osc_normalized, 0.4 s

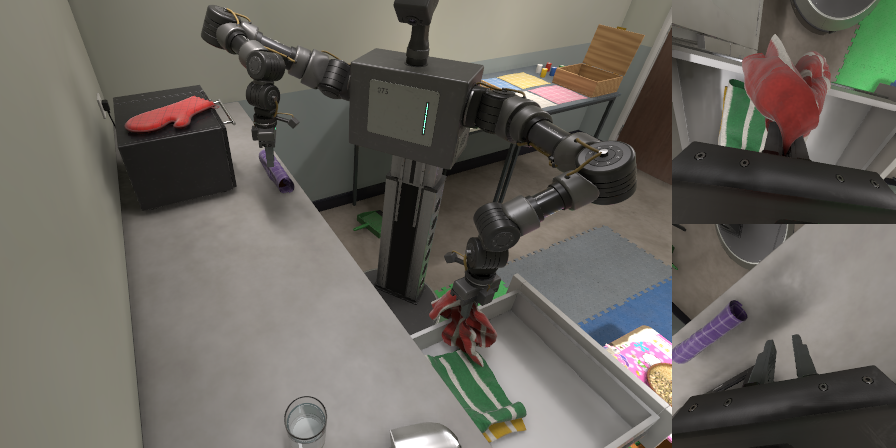R 357 -331 1111, 0 0 -100, 82 57 0, 24. L 469 364 921, 0 0 -100, -83 56 0, 6. Camera 1209 396 1739, -68 -39 -63, -50 87 0

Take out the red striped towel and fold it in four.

[0.000, 0.000, 0.000, 0.000, 0.000, 0.000, 0.57, -0.032, 0.061, 0.178, -0.002, 0.009, 0.020, 0.88]
